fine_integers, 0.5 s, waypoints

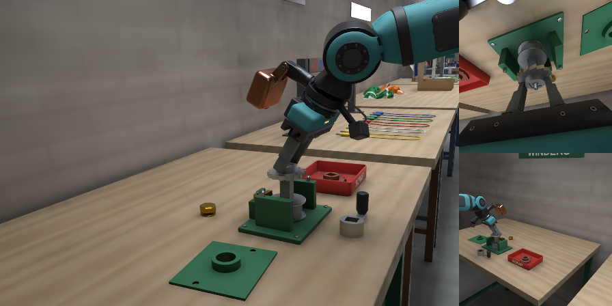R 679 -140 116, 45 -25 -86, 48 88 -1, 37. Camera 678 568 302, 15 -96 -23, -99 -14 -5
67899,-14008,11614,6476,25302,-1889,3700

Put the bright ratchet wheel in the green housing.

67828,-13982,7360,6484,25296,-1913,2721
